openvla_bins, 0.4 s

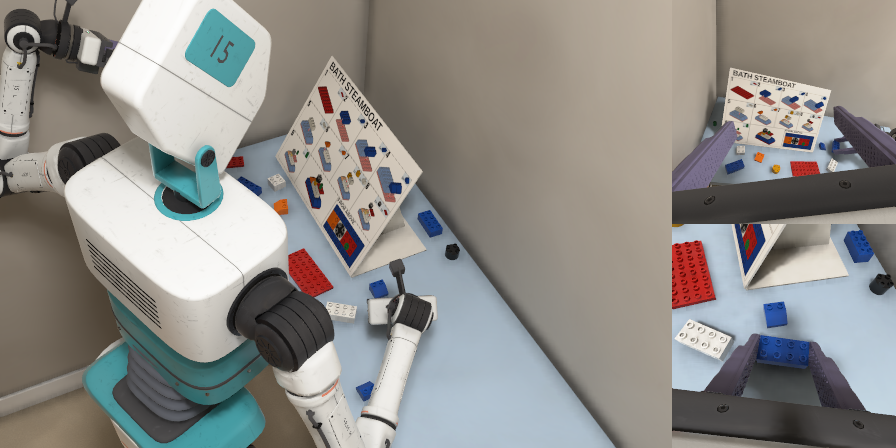R 116 168 1739, -7 3 100, 100 -5 8, 63. L -321 -302 1578, 86 13 49, 43 34 -84, 128. Base. Camera 1433, 2 -67 -74

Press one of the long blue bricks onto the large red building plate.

70 82 128 129 102 99 105 128 128 128 128 128 128 255 128 128 128
